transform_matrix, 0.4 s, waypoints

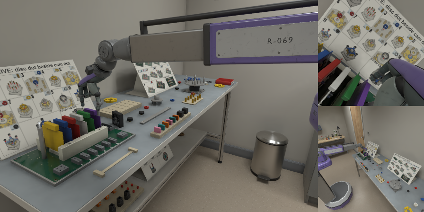R 826 -138 132, -1 -1 -100, 98 -21 -1, 38, tips 15 6 122, 15 86 123, 7 33 73, -8 29 66, -17 31 58. Base. Camera 336 520 394, 30 -90 -32, -95 -32 2
matrix: 0.213 0.977 -0.013 0.826 0.977 -0.213 -0.012 -0.138 -0.015 -0.010 -1.000 0.132; gripper: 0.038; thumb: 0.015 0.006 0.122; index: 0.015 0.086 0.123; middle: 0.007 0.033 0.073; ring: -0.008 0.029 0.066; little: -0.017 0.031 0.058
base: 0.000 0.000 0.000

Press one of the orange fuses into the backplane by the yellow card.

matrix: 0.213 0.977 -0.011 0.802 0.977 -0.213 -0.013 -0.171 -0.015 -0.008 -1.000 0.157; gripper: 0.046; thumb: 0.015 0.003 0.122; index: 0.015 0.092 0.122; middle: 0.006 0.036 0.086; ring: -0.008 0.031 0.074; little: -0.018 0.031 0.068
